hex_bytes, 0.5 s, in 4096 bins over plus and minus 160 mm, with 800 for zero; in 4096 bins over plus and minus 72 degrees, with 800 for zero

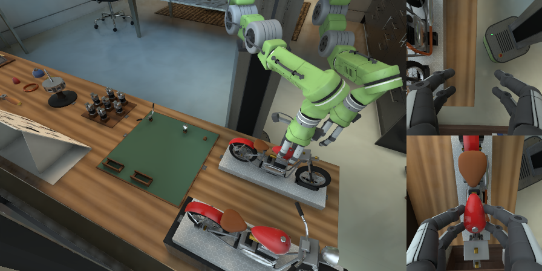R 286 536 406, -4 100 2, 45 0 89, 28, tips 19 -22 146, 18 23 146, -18 25 146, -18 -23 146. L 443 557 515, -22 97 10, 42 0 91, 71, tips 19 44 146, 18 -43 147, -18 -43 147, -18 44 147. Base. Camera 689, 1 75 66, 100 -2 0

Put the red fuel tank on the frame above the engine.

7FC7FE802800800800A0980178080480086E8038008647FF80079D8007FC7FD801800800800719800800800800800800800800800800800800800800800
